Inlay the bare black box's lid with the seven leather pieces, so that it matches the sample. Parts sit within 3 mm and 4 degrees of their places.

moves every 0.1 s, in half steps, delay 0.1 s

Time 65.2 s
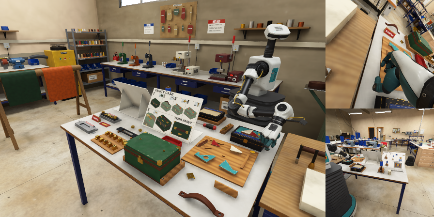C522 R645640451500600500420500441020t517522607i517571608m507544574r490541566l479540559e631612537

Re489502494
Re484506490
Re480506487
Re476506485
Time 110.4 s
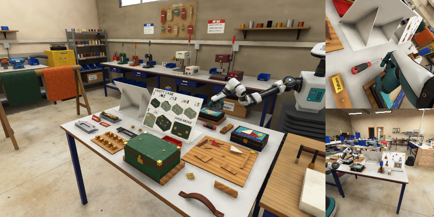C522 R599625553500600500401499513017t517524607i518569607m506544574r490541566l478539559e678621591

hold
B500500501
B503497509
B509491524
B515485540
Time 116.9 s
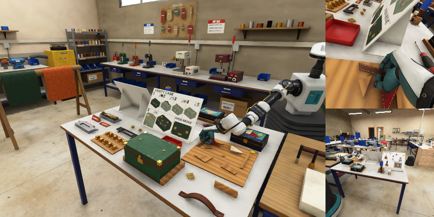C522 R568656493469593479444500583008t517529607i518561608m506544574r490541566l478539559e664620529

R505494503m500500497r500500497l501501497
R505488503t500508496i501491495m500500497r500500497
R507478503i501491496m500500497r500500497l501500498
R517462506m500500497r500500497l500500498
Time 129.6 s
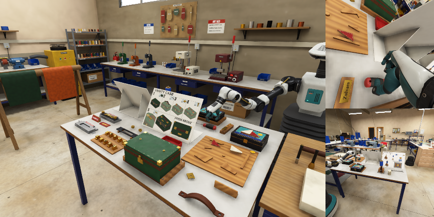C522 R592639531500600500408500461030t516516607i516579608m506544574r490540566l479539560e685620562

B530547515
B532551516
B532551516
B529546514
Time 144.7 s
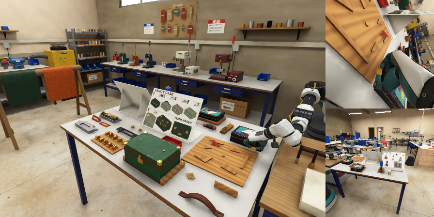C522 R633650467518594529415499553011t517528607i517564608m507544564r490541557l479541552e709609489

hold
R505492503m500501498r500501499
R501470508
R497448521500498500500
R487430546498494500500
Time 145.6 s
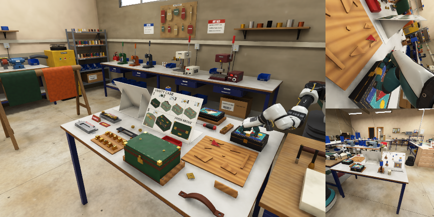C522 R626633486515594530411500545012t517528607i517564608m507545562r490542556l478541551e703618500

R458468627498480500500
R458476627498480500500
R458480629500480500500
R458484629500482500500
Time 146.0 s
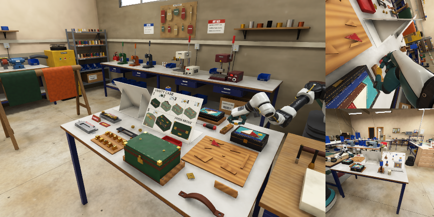C522 R618629508511595530406501534012t517528607i517564608m507545562r490542556l478541551e697623514

R458490629498482502500
R456494630498482502500
R458498629498480500500
R456500630498480500500
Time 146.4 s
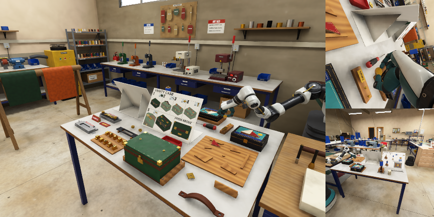C522 R609628534507595531402500521012t517528607i517564608m507545562r490542556l478541551e691625537

R458504629498480500500
R458508627498482500500
R458512629498482500500
R460516629496482503500
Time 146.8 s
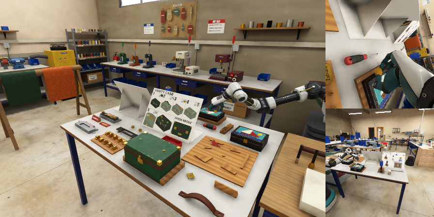C522 R599630560504595531400501508012t517528607i517564608m507545562r490542556l478541551e690620564

R460520627498482502500
R465526618498484502500
R467536606498486500500
R478538582498490500500
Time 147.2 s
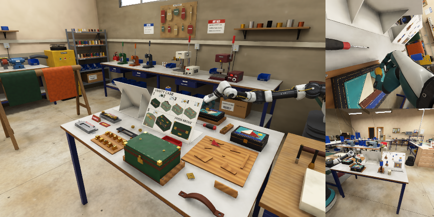C522 R590636586500596529400501495012t517528607i517564608m507545562r490542556l478541551e692609583

R488536554498492502500
R498524527500496502500
R504510512
hold
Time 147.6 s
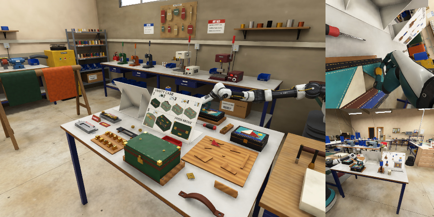C522 R588641594499596529400501492012t517528607i517564608m507545562r490542556l478541551e692609583

hold
hold
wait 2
R508498499
hold
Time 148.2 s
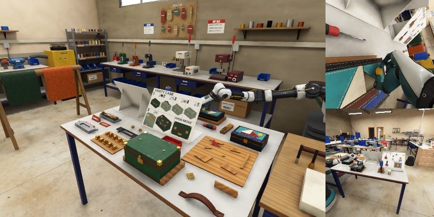C522 R588642594499596529400501492012t517528607i517564608m507545562r490542556l478541551e692609583

hold
R507494503490504501500
R505494505484508502500
R505494507482510501500
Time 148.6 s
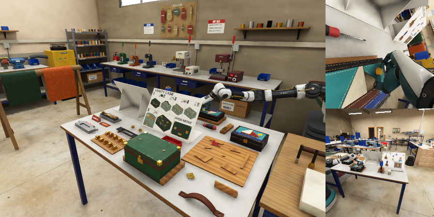C522 R588642594499597524400500494012t517528607i517564608m507545562r490542556l478541551e692608584

R505496503484508500500
hold
R506498501496502501500
R508502501
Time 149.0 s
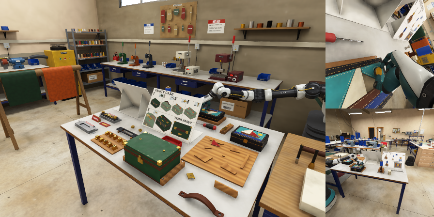C522 R587642594500599517400500498012t517528607i517564608m507545562r490542556l478541551e692607584

R508504499
R506502499
R506500499
hold
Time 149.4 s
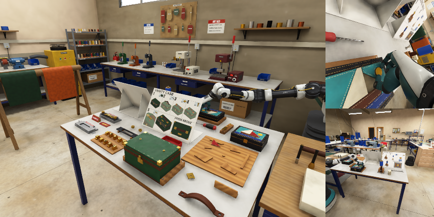C522 R587643594500599517400500498012t517528607i517564608m507545562r490542556l478541551e692607583

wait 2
Rt500503498i501496498
Rt500501500i500499500
Rt500498500i500502500
Rt499495500i499504500
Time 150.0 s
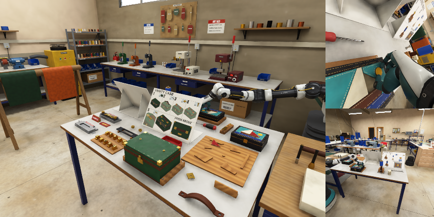C522 R587643594500599517400500498012t517527607i518564608m507545562r490542556l478541551e692607583

Rt500496500
Rt500499500
Ri500502500
hold
R507488495
R510474484500502500500
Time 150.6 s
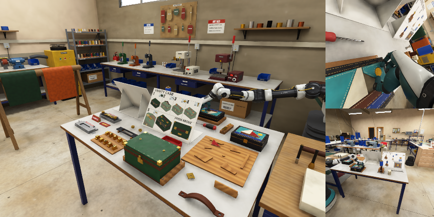C522 R587643594500599517400500498017t517524607i517569608m507545562r490542556l478541551e692607583

R514464456500506498500t498492501i499508500m500499505r500499502l501498502
R520466416497510496500m500498507r500498506l500498505
R524474385497514496500t499494499i499506499m500499509r500500505l500498505
R526478375497516494500m500500506r500500503
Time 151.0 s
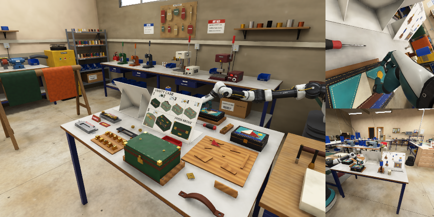C522 R589638586501599516400501501026t515518608i516575608m507543567r490541559l479540553e691609581

R526480373497516494500t501500499m500501504r500500502
R526482371497516492500l501500502
R526484371497516492500r500500502
R525486369497514492500m500500501r500500502
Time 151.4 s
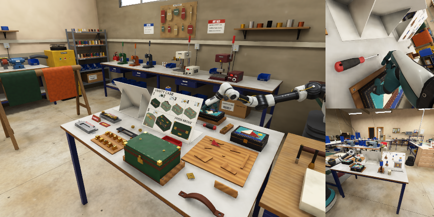C522 R594635557508599513401506514028t516517607i516577607m507544573r491540563l479539557e687617559

R526492373497514494500r500500502l500500502
R526496373497514494500r499500502
R525500379497514494500
R524506391497514494500r500500501
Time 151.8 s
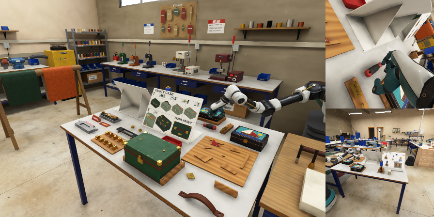C522 R598634531513599510403510523028t516517607i516577607m507544574r490540566l479539560e687617536

R522512418499512496500
R518518447
R510516474
R507510491498502500500
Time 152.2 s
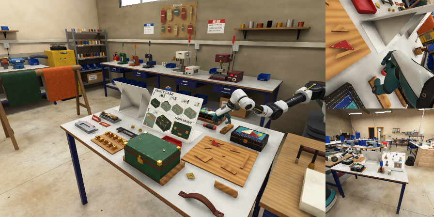C522 R602637516516598509405512530028t516517607i516577607m507544574r490540566l479539560e689617527

hold
hold
hold
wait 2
R500494502
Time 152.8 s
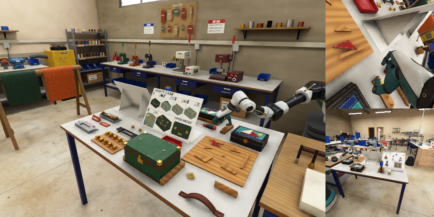C522 R602638515516598508406513530028t516517607i516577607m507544574r490540566l479539560e689617527

hold
hold
hold
R504494501
R504482501e500482498
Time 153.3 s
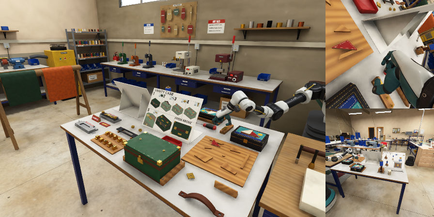C522 R602638516516598508406513530028t516517607i516577607m507544574r490540566l479539560e689616527

R504464501e502458498
R504444499e506436497
R506442501e506430497
R504452499e506434497
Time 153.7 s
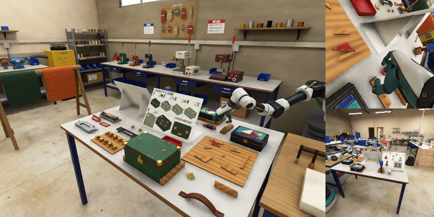C522 R602631516516599507406513530028t516517607i516577607m507544574r490540566l479539560e690607526

R502466500e508440497
Re506458497
R504496499
hold
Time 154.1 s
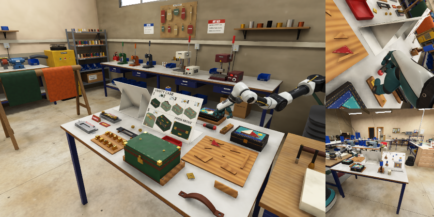C522 R602625516516598507406513530028t516517607i516577607m507544574r490540566l479539560e691599526

hold
hold
hold
hold
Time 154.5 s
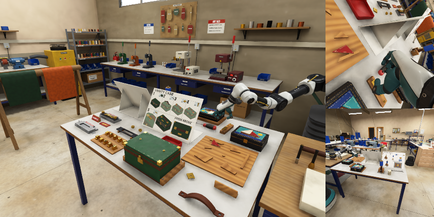C522 R602626515516598508406513530028t516517607i516577607m507544574r490540566l479539560e691599526

B498497503
B496493507
R503496504 B494489511
B492485514
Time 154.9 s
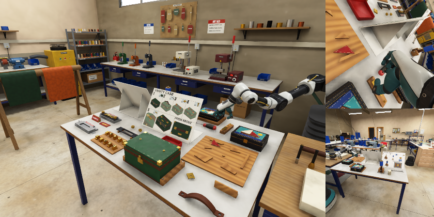C522 R601626514516598508405513529028t516517607i516577607m507544574r490540566l479539560e690599527

B489480517
B487476521
B485474524
B484471527
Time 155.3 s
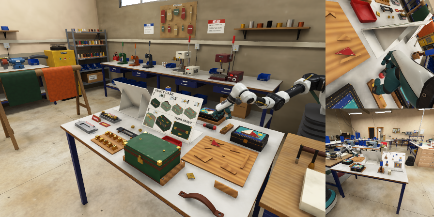C522 R599626513515598508404513525028t516517607i516577607m507544574r490540566l479539560e688599529

B482467530
B481464533
B480462535
B479459537
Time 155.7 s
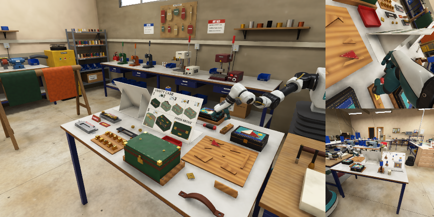C522 R595626509514598510402513515028t516517607i516577607m507544574r490540566l479539560e681599534

B478458538
B478458539
B477457539
B477457539
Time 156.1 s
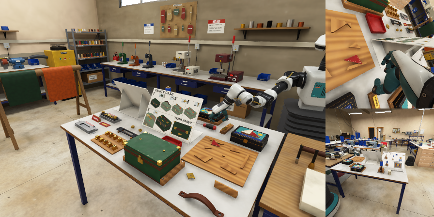C522 R590626504513598512401513503028t516517607i516577607m507544574r490540566l479539560e673599539

B477457539
B477456540
B478458539
B479459538
